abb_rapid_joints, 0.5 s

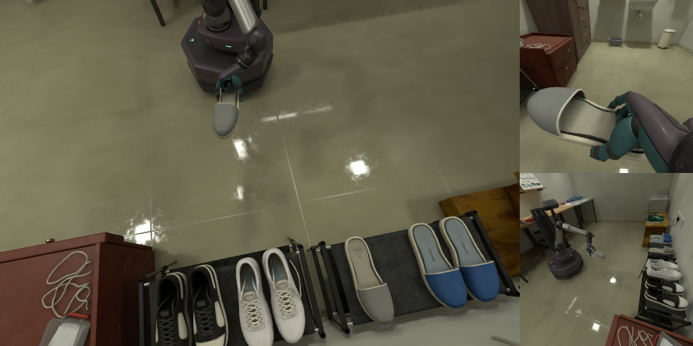R joints -43 30 2 86 126 -70 -26, 560 267 484, 54 14 -83, 25 -97 0, 53, tips 15 1 124, 14 92 125, 6 45 62, -10 43 56, -22 42 51. Torso joints 78. Base. Camera 1129 615 1308, -33 -14 -93, -31 95 -3
MoveAbsJ [-43.3,29.6,2.0,85.7,126.5,-69.8,-25.8], vmax, fine, tool0;
g_MoveTo 52.8;
Set_thumb [15.2,0.7,124.5];
Set_index [14.5,92.0,125.3];
Set_middle [6.3,45.0,62.3];
Set_ring [-10.3,42.7,56.1];
Set_little [-22.0,42.0,51.0];
Set_torso [78.3];
Set_base [0.0,0.0,0.0];

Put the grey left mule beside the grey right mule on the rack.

MoveAbsJ [-43.3,29.4,2.0,85.8,126.3,-69.7,-25.6], vmax, fine, tool0;
g_MoveTo 37.6;
Set_thumb [16.2,19.7,124.5];
Set_index [15.3,74.7,126.3];
Set_middle [6.3,45.1,62.2];
Set_ring [-10.7,42.2,55.8];
Set_little [-21.3,41.2,50.8];
Set_base [84.6,119.9,3.0];
